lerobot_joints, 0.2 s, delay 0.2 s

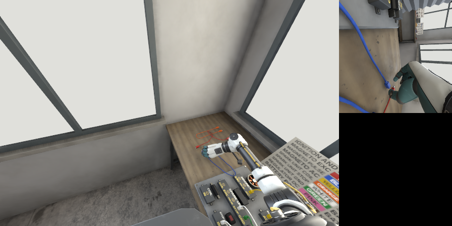R joints 5 43 79 96 -73 -139, 446 -383 31, 65 19 -73, -28 96 0, 13, tips 15 27 124, 15 67 125, 7 43 74, -10 40 66, -22 39 59. Torso joints 442. Base. Camera 84 -41 738, 75 -19 -63, -25 -97 -1
{"j1.pos": 5.5, "j2.pos": 43.2, "j3.pos": 78.7, "j4.pos": 96.1, "j5.pos": -73.3, "j6.pos": -139.0, "grip.pos": 14, "thumb_x.pos": 15.2, "thumb_y.pos": 27.0, "thumb_z.pos": 124.4, "index_x.pos": 15.0, "index_y.pos": 66.6, "index_z.pos": 125.5, "middle_x.pos": 6.5, "middle_y.pos": 43.3, "middle_z.pos": 74.1, "ring_x.pos": -9.8, "ring_y.pos": 39.9, "ring_z.pos": 66.0, "little_x.pos": -21.6, "little_y.pos": 39.3, "little_z.pos": 59.4, "t1.pos": 442.2, "forward.pos": 0.0, "left.pos": 0.0, "turn_left.pos": 0.0}

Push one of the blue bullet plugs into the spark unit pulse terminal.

{"j1.pos": 7.5, "j2.pos": 40.7, "j3.pos": 74.5, "j4.pos": 93.8, "j5.pos": -74.2, "j6.pos": -141.6, "grip.pos": 13, "thumb_x.pos": 15.1, "thumb_y.pos": 27.1, "thumb_z.pos": 124.3, "index_x.pos": 14.9, "index_y.pos": 67.2, "index_z.pos": 124.6, "middle_x.pos": 5.7, "middle_y.pos": 43.9, "middle_z.pos": 74.2, "ring_x.pos": -9.8, "ring_y.pos": 39.9, "ring_z.pos": 66.0, "little_x.pos": -21.4, "little_y.pos": 39.3, "little_z.pos": 59.4, "t1.pos": 442.2, "forward.pos": -0.2, "left.pos": 0.0, "turn_left.pos": 0.0}
